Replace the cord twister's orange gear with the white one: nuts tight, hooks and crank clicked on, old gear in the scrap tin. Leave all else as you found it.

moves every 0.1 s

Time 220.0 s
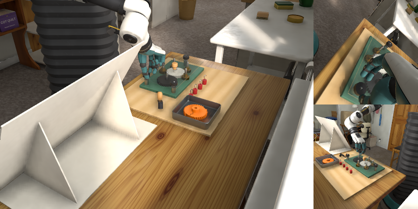C534 R493624481500600500550500586035t508521624i524571625m507571625r490540566l479539560e418539485

R489498522t506495501
R501498525t508500500
R513498520t506504500
R521499511t503506499
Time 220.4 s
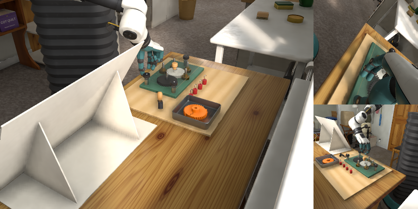C534 R493623489500600500550500586038t518518625i524571625m507571625r490540566l479539560e415539485

R523499499t500505499
R520498488t496505499
R511498479t494502500
R499499477t493498501
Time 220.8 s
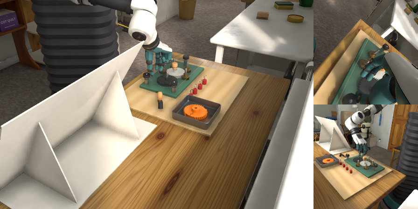C534 R500623484500600500551500586030t516527624i524571625m507571625r490540566l479539560e422544489

R487499481
R477499489t498496501
R476498499t500497500
R482498505t502498500
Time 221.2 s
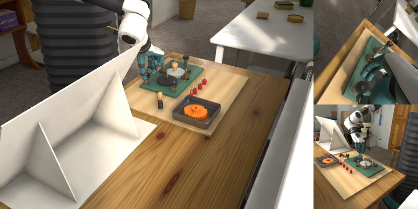C534 R492624480500600500550500586034t513522624i524571625m507571625r490540566l479539560e418539485

R492498504
R501498498t502500500
R505498496t501501500
hold
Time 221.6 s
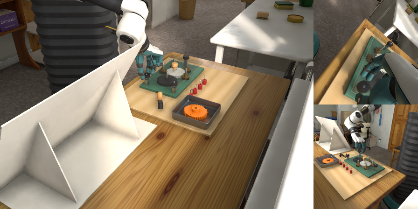C534 R492623479500600500550500586034t515522624i524571625m507571625r490540566l479539560e418538484

R500499500
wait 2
R500498501
hold
R501498501
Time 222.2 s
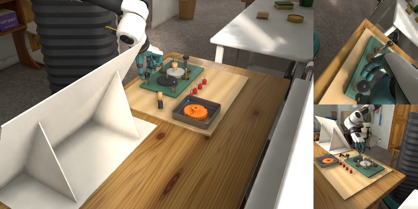C534 R492623479500600500550500586033t515523624i524571625m507571625r490540566l479539560e418538484

R502499501
hold
hold
hold
R499498500t500505500i500496500m500496500
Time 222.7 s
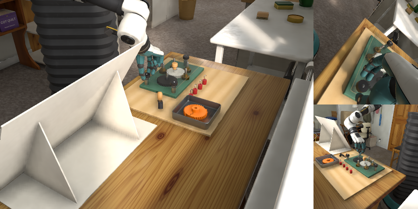C534 R493624479500600500550500586033t515523624i524571625m507571625r490540566l479539560e418539485

R498498499500501500500
R498498500500503500500t500505500i500496500m500496500
R499498501500508500500t500504500i500496500m500496500
R500498501500518500500t500503500i500496500m500496500
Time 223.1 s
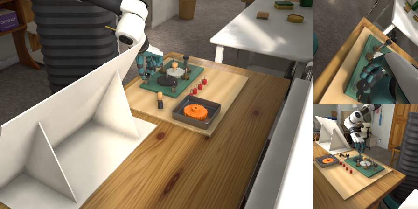C534 R492624479500600500555500584023t515528624i524566625m507566625r490540566l479539560e417537484

R499498501499528500500t501506498i499498499m500498499r500500499
R499498501499531500500t503525491i498490497m499490496r500500497l500501498
R499498502500529500500t506540480i497481493m499483491l501500497
R500498502500526500500t507541478i497479492m499480490r500500497l501501497
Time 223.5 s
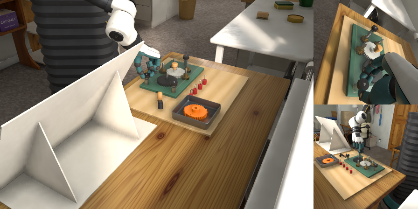C534 R492624478500600500582500557016t513533623i524564625m506563624r491540564l479539558e410529480

R500498502500524500500i497478491m499480490r500500497l501501497
R500498502500523500500t508536482i497480492m498481491
R500498503500523500500t508531486i496484495m497485494r500500497l500500498
R500497503499523500500t509524490i496488496m497488495l500500498
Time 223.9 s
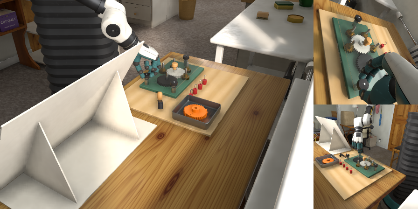C534 R492624478499600500596501527015t511533623i525563625m507564624r491540561l479540555e405528480

R501497502499523500500t509517495i497492498m498492498r499500497l500500498
R501498502500524499500t508510497i499495498m499495498l500501498
R501498502500527499500t508506499i499497499m500497499r500501498l500501498
R501498502499532500500t506504499i499498499m500498499
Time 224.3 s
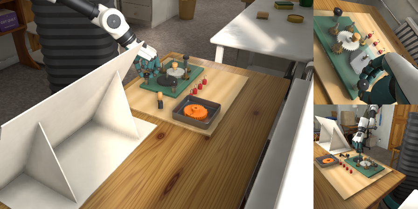C534 R492624479500600501600500494018t512532624i524564625m506564625r490540558l479541552e398535485

R501498502499536500500t508507498i499496499m500496498r500502499
R501498501499538500500t507514496i499493498m500492497
R501498500499537500500t503519494i499491498m500489496
R501498500499530500500t503524491i498489497m499485494r499501499
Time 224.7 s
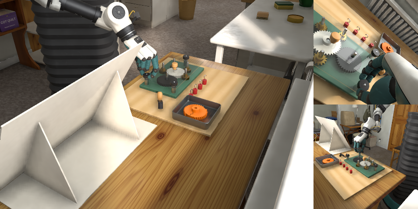C534 R492623479500600501585500447017t516532624i524562625m507565625r490542557l479541552e395546494

R500498500499516500500t504527489i497488496m499484493
Rt505528489m499484493
Rt506525490i498490496m499485493l500501499
Rt506522492i498492497m500488495
Rt505516495i499494498m500491497
Rt501506498i499498499m500497499l500499500
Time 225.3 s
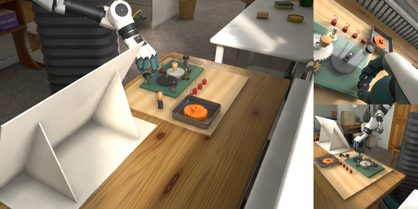C534 R492623479500600500577500436017t515532624i524562625m506565625r489543556l478542551e395550498

R500499499500499501500t499499500i500501500m500501500l500499501
R500499499500494501500t499497500i499503500m500503500
R500499500500488500500t500496500i499504500m500505500
R499499500500475500500t500493500i499507500m500506500r500499502l500500502
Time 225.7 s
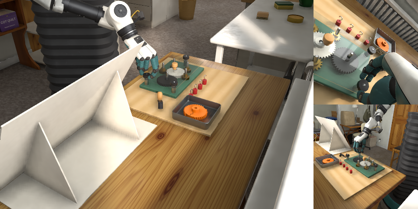C534 R492623479500600500583500445025t514528624i524566625m506569625r489543556l478541552e395548496

R499499500500463500500t501494500i500507500m500503500r501498506l501498505
R500498500500460500500i500504500r501498506l501499503
R501498501500464500500r500500502l502498503
R502497501500469500500r500500502l501499503
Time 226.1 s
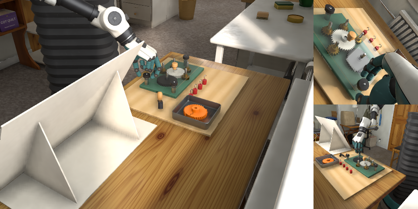C534 R492624479499600500600500493034t515523624i523571625m506571625r490541562l479539556e397537486

R501498501500473500500r500500502
R500498501500476500500
R500498500500477500500r500500502l500500502
R500498500500478500500r500500502
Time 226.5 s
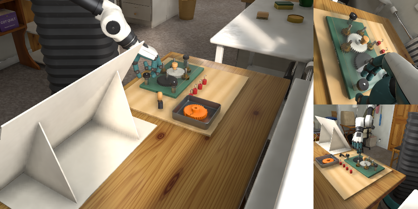C534 R492624478500600500596500527034t515523624i523571625m506571625r490541565l479539559e403529481

R500498501500477500500
R501497503500481500500r500500501
R501497503501489500500
hold
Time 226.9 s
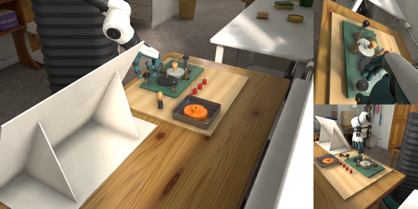C534 R492623478500600500589500546034t515523624i523571625m506571625r490541566l479539560e408527479

hold
hold
hold
Rt500504501i500497501m500495500
R500498502499501500500i500491501
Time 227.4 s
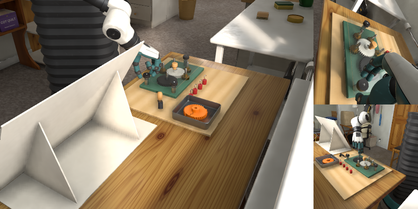C534 R492623478500600500589500546030t515524625i523570626m506569625r490541566l479539560e409527479

R500498502499503500500t500504500i500496500m500495500
R500499502500507500500t500506500i500495500m500495500
R500499501500513500500t501515496i499493498m500493498r500500499l500501499
R500499502500519501500t503531488i498484495m500486494r500500497l500500498
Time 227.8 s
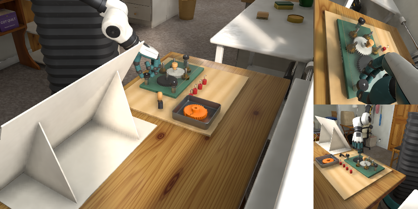C534 R492623478500600500594500535018t515531624i524564626m506564625r490541565l479539559e407527479

R500499502500522500500t504531487i498484494m500485493l501500497
R500498502500522500500t504527489r500500497l501501497
R500498502500523500500t505524491i497486496m499487495r500500497l501501497
R501498502499525500500t506520493i497489497m499489496r500500497
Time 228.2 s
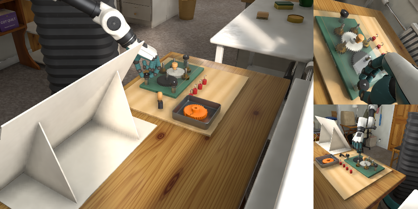C534 R492623479499600501600501504016t510532623i524562625m506564625r490541561l479540555e400532483

R501498501499530500500t508514496i498493498m499492497r500500497l500500498
R501498501499535500500t510510498i498495498m500494498r500500497l500500498
R501498500500538499500t510505499i499497499m500496499l500500498
R500498501500538499500t509504499m500497499r499501498l500501498
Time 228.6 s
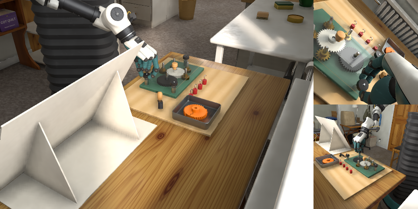C534 R492623478500600500591500458017t510531624i524563625m506564625r490540558l479540553e395542491

R501498502500532500500t508503499i499497499m500498499r499502499l500501499
R501498503499519500500t507503500r500501501l500501501
Rt503505499m500495498l500500502
Rt502510497i499494498m499492497r500500501l500500501
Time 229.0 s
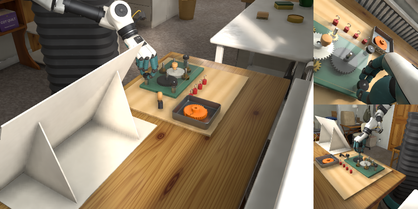C534 R492623479500600500579500438019t516530624i524563625m506565625r490542559l478541553e395550497

Rt502516495i498491497m499489496
R500499501500501500500t503520493i498490496m499488495r500501498l500501498
R500499501500510500500t503520493i498489496
R500498501500522500500t503520493
